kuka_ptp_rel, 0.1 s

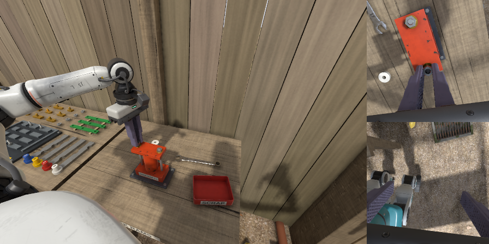R joints 129 62 -84 118 -52 115 -114, 300 -270 362, 0 0 -100, 0 -100 0, 128. L joints 27 90 -18 112 -86 98 122, 351 458 173, 0 0 -100, -98 -18 0, 16. Torso joints 375. Base. Camera 138 56 543, 64 53 -56, 64 -77 0

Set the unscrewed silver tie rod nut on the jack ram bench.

L: PTP_REL {A1 0.11, A2 -0.08, A3 0.13, A4 -0.03, A5 0.01, A6 0.24, A7 0.28}
L: GRIP(0.0)
